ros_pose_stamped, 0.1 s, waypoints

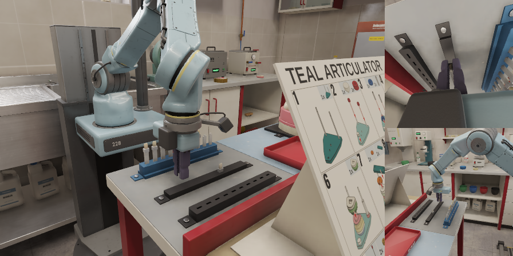R 637 -90 47, 0 -1 -100, -100 0 0, 7. Base. Camera 997 -347 283, -75 58 -32, 61 79 1
pose: {position: {x: 0.6367, y: -0.0895, z: 0.0467}, orientation: {x: 0.705, y: -0.709, z: 0.002, w: 0.004}}
gripper: {position: 0.0074}
base: {forward: 0.0000, left: 0.0000, turn_left: 0.000}

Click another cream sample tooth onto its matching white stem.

pose: {position: {x: 0.6283, y: -0.0760, z: 0.0872}, orientation: {x: 0.705, y: -0.709, z: -0.002, w: 0.005}}
gripper: {position: 0.0005}
base: {forward: 0.0000, left: 0.0004, turn_left: 0.000}
